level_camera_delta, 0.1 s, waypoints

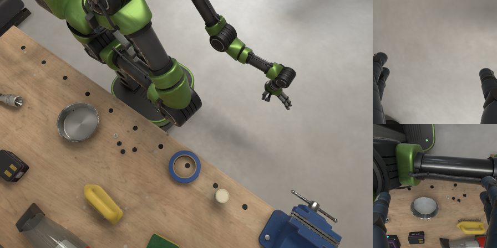R -189 567 411, 0 100 0, 81 0 -58, 126, tips 0 -75 146, 12 74 147, -12 74 147. L 493 1228 506, 39 88 -28, -71 48 51, 126, tips 0 75 145, 12 -74 147, -12 -74 147. Camera 1749, 0 96 29, 100 0 0

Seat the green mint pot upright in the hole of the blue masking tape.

R500490500 L500490500
